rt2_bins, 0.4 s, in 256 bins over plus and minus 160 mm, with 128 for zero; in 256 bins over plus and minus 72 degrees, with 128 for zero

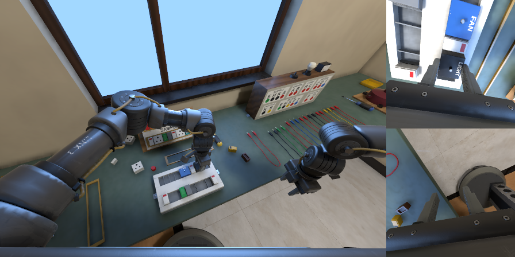R 342 -386 121, 0 0 -100, -99 -11 0, 50. L 464 -32 66, -1 2 -100, 93 37 0, 43. Base. Head 0 48. Camera 129 -1 705, 67 0 -74, 0 -100 0

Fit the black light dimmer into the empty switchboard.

0 128 128 128 128 128 128 140 128 128 111 128 128 128 178 128 128 128 128 128
